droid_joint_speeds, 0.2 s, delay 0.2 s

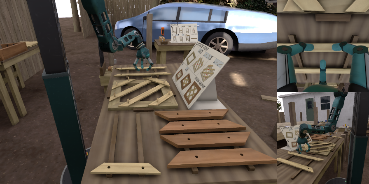R joints -39 14 86 -40 -95 -99, 422 185 907, 0 0 -100, -68 74 0, 56, tips 0 -36 142, 31 18 142, -31 18 142. Torso joints 817. Base. Camera -24 -926 1321, 31 84 -45, 94 -35 -1

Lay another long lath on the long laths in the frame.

[0.00, -0.01, -0.24, 0.01, 0.19, 0.16, 0.62, 0.000, 0.000, 0.000, 0.000, 0.000, 0.000, 0.000, 0.000, 0.000, 0.000, 0.000, 0.000, 0.00]
